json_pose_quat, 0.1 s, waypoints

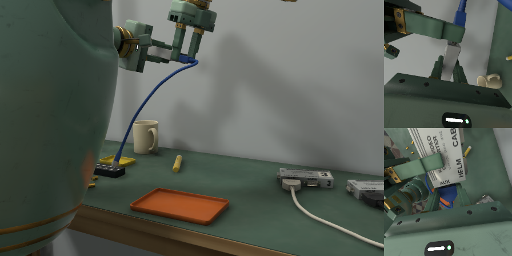R 529 -117 301, -7 23 -97, 88 -45 -17, 39. L 554 -58 308, 90 -41 -17, -8 23 -97, 23. Camera -357 -458 311, 92 33 -19, 34 -94 0
{"right": {"position": [0.529, -0.117, 0.301], "rotation": [0.118, -0.850, -0.513, -0.031], "gripper": 0.039}, "left": {"position": [0.554, -0.058, 0.308], "rotation": [0.395, -0.353, 0.679, -0.508], "gripper": 0.023}}

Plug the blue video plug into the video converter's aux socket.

{"right": {"position": [0.527, -0.119, 0.301], "rotation": [0.123, -0.849, -0.512, -0.040], "gripper": 0.029}, "left": {"position": [0.548, -0.065, 0.308], "rotation": [0.384, -0.347, 0.683, -0.514], "gripper": 0.000}}
